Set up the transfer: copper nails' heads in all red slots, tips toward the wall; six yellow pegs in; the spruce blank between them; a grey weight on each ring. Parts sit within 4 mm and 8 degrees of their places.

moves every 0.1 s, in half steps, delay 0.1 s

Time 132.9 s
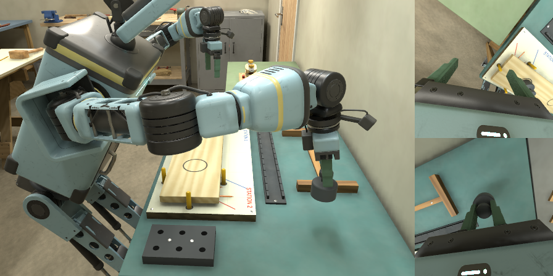C526 R561608413517599497481500402030e482557381 L504596589500600500528500404110e454569642

R410492562500494500500e469488472
R409492561501494502500e474492477
R410492562e479490483
R410494562502496499500e484490490
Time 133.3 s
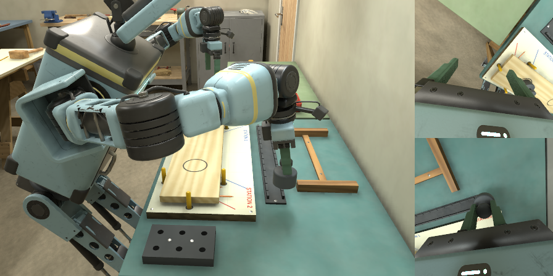C526 R542608427517599497485499401030e476555376 L504596589500600500528499404110e454569642

R410494562502494499500e488490493
R410492562500494500500e492484497
R410492562500494500500e498480505
R410496562e505482511
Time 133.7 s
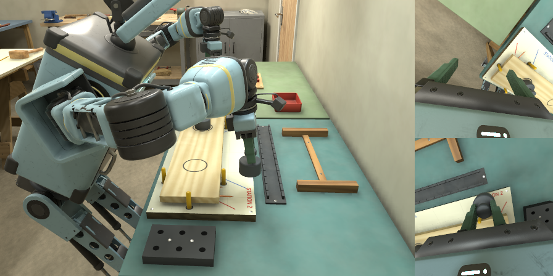C526 R523607440518598498489500401030e474553375 L504596589500600500528500404110e454569642

R410494562501496502500e512484516
R412494562501496502500e516478525
R414498561500496500500e523476534
R421504553500496500500e524478537
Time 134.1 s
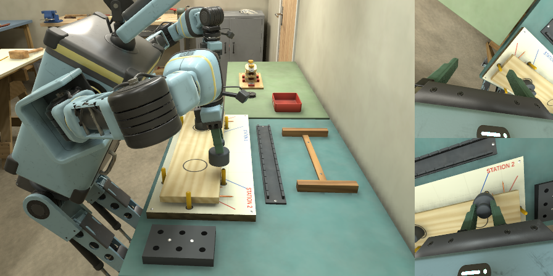C526 R504608453517598498492500400030e478548380 L504596589500600500528500404110e454569642

R435510544e523480535
R458516529e520492528
R479520517e517504516 L500500500
R493516508e509504509
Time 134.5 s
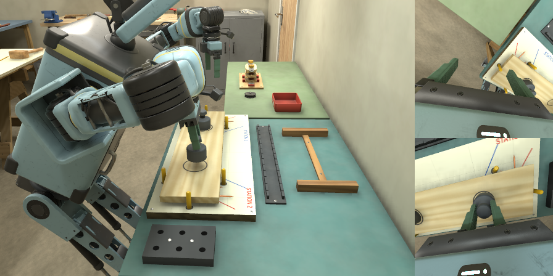C526 R492611461518598499493500400030e482547386 L504596590500600500528499404110e454569642

R497506504e504502503
hold
hold
R500494500
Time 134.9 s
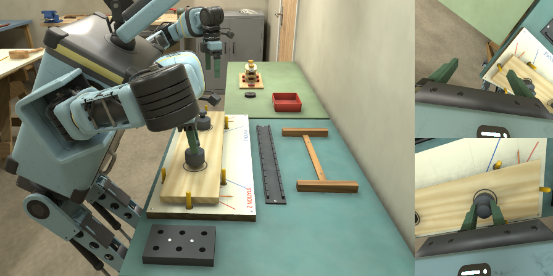C526 R491614462517598499493500400030e483548387 L504596590500600500528499404110e454569642

hold
hold
R497502499
R497510499
R497510499
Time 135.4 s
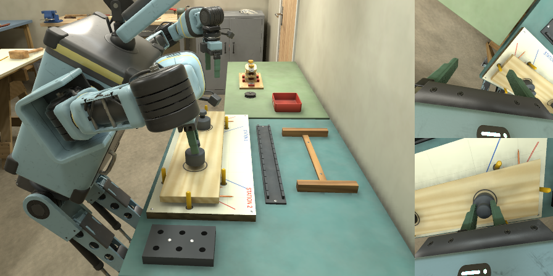C526 R491615462517599499493500400030e484549386 L504596590500600500528499404110e454569642

R500504500
R498500501
R498504501500500500533
hold
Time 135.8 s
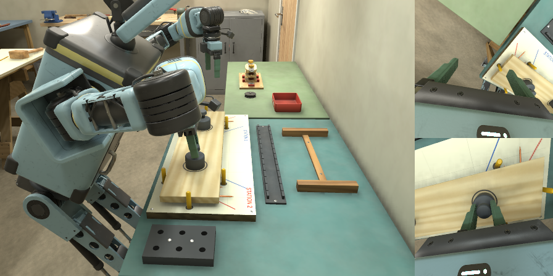C526 R491617462518598499493500400031e484550387 L504596590500600500528499404110e454569642

R500502500
hold
R500500500
R498488501
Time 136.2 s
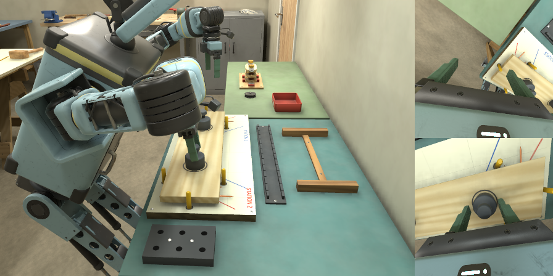C526 R491618462517598499493500400063e484550387 L504596590500600500528499404110e454569642

R499472498e488478497
R500454491500502500500
R501438479501504502500
R501446455502508504500
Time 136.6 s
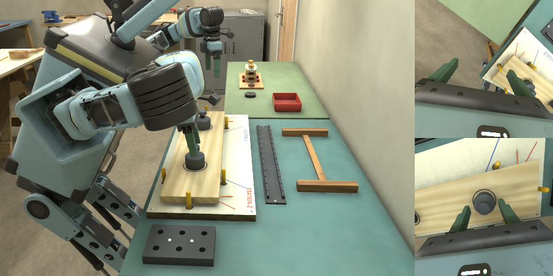C526 R491610460517599499492500400063e480545384 L504596590500600499528499404110e454569642

R502462430502514508500
R503476417502518510500e429516434
R502482415502520510500
R502486415501520511500
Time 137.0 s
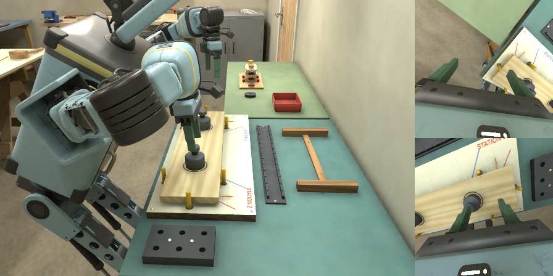C526 R492602445511599499481501402063e464549369 L504596589500600499528499404110e454569642

R502488415501520511500
R502488415500520509500
R502486415502518508500
R503486421502516508500
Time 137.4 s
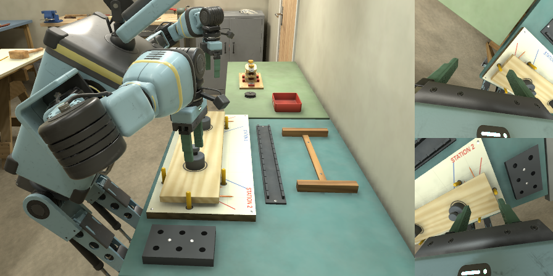C526 R492599426504600500467501406063e450557360 L504596590500600499528499404110e454569642

R503488428501512506500
R505492445499506503500
R504496461
R500496478e485502496
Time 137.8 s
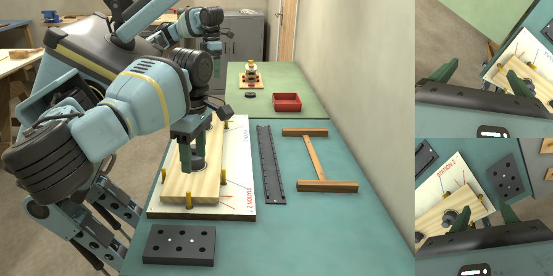C526 R492597412500600501460501408063e442562356 L504596590500600499528499404110e454569642

R499498489e494496501
hold
hold
hold
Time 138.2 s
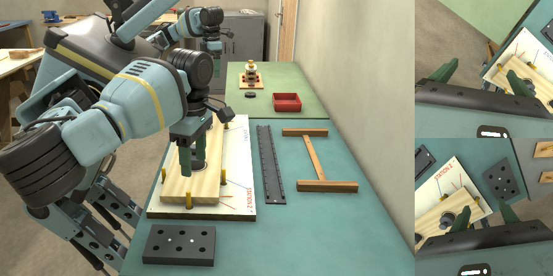C526 R492597410500600500460500408063e441561356 L504596590500600500528499404110e454569642

hold
hold
hold
hold
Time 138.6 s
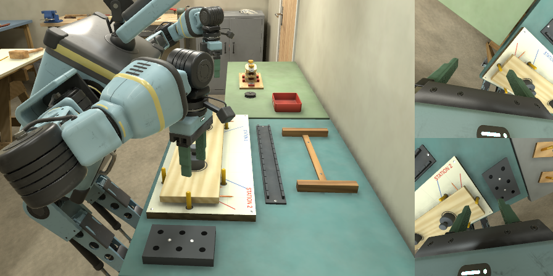C526 R492597410500600500460500408063e441561356 L504596590500600500528499404110e454569642

hold
hold
hold
hold
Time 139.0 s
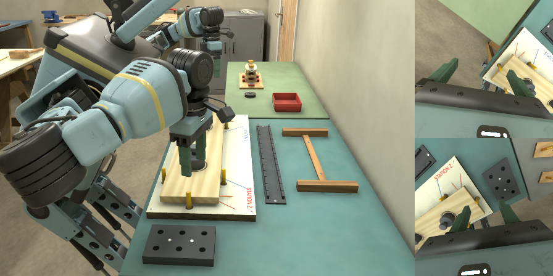C526 R492597410500600500460500408063e441561356 L504596590500600500528499404110e454569642

done
